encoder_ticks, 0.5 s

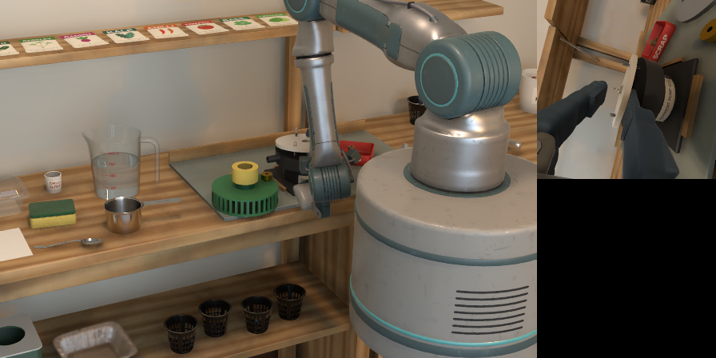R joints -24 77 119 29 -97 -83, 587 124 104, 99 -7 -13, -13 0 -99, 31. Torso joints 326. Base. Camera -1252 515 867, 90 -14 -41, -15 -99 2
1769,2919,3405,2373,948,1108,31,326,0,0,2048

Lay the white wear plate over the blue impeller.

1769,2845,3464,2359,1079,1103,31,326,0,0,2048
